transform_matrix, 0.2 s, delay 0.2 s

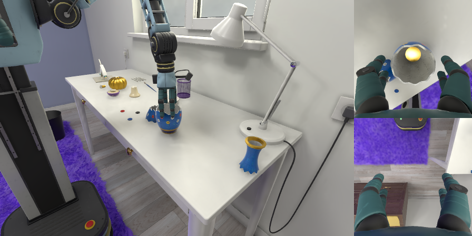R 554 28 365, 0 0 -100, 0 100 0, 112, tips 19 -66 131, 19 66 131, -19 66 131, -19 -66 131. L 329 472 103, 4 5 -100, 74 -68 0, 110, tips 19 63 131, 19 -63 131, -19 -63 131, -19 63 131. Camera 817 103 371, -68 57 -46, 64 77 2
right matrix: -1.000 0.000 -0.003 0.554 0.000 1.000 -0.002 0.028 0.003 -0.002 -1.000 0.365; gripper: 0.112; thumb: 0.019 -0.066 0.131; index: 0.019 0.066 0.131; middle: -0.019 0.066 0.131; ring: -0.019 -0.066 0.131
left matrix: 0.675 0.736 0.044 0.329 0.735 -0.677 0.050 0.472 0.067 -0.001 -0.998 0.103; gripper: 0.110; thumb: 0.019 0.063 0.131; index: 0.019 -0.063 0.131; middle: -0.019 -0.063 0.131; ring: -0.019 0.063 0.131

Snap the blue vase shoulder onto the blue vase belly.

right matrix: -1.000 0.000 -0.003 0.554 0.000 1.000 -0.002 0.027 0.003 -0.002 -1.000 0.366
left matrix: 0.742 0.668 0.052 0.272 0.666 -0.744 0.046 0.481 0.070 0.001 -0.998 0.152; ring: -0.019 0.064 0.131
